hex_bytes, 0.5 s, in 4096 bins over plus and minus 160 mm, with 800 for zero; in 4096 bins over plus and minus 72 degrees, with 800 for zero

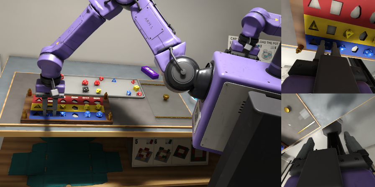R 448 405 963, 0 100 0, 99 0 -15, 94. L -222 628 842, -1 100 0, 98 1 22, 23. Base. Camera 1519, 10 50 86, 98 -19 0

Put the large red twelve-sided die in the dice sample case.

800800800800800800000810813718800800800B69800800800
